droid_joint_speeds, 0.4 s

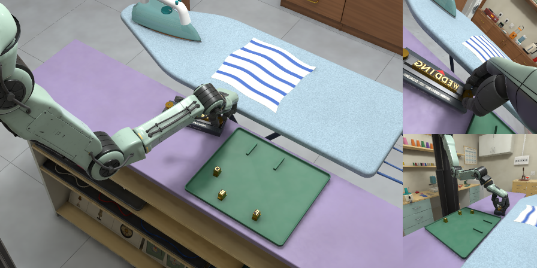R joints -8 19 76 19 -61 -32, 679 158 49, 2 2 -100, 81 58 3, 16, tips 19 40 148, 30 75 149, 7 73 148, -14 49 72. Torso joints 762. Camera 43 -875 1408, 31 57 -76, 87 -49 -1

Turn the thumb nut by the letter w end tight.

[-0.15, -0.09, 0.13, -0.56, 0.13, 0.98, 0.99, 0.000, 0.000, 0.000, 0.000, 0.000, 0.000, 0.000, 0.000, 0.000, 0.000, 0.002, -0.006, 0.000]
